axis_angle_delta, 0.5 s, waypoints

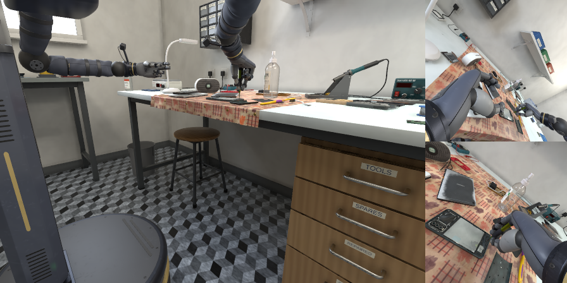R 592 -138 815, 15 12 -98, 98 12 16, 2, tips 14 39 124, 24 57 125, 5 54 125, -10 43 56, -22 42 51. L 470 230 905, 29 -96 0, -96 -29 0, 35, tips 15 -22 124, 24 -72 125, 6 -72 125, -10 -40 66, -22 -39 59. Base. Camera -69 -724 856, 63 72 -29, 75 -66 0

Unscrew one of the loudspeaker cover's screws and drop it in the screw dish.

right position: 0.0 -0.2 -1.1; rotation: -0.06 0.06 1.00 10.2; gripper: 0.0; thumb: 0.4 1.5 -0.6; index: -0.3 -1.1 -0.4; middle: 0.0 -0.3 -0.2; ring: 0.0 -0.1 0.0; little: 0.1 -0.1 0.0
left position: 0.2 0.0 -0.1; rotation: 0.25 0.97 0.01 0.1; gripper: 3.5; thumb: 0.0 0.0 0.0; index: 0.0 0.0 0.0; middle: 0.0 0.0 0.0; ring: 0.0 0.0 0.0; little: 0.0 0.0 -0.1
base: 0.0 0.0 0.0
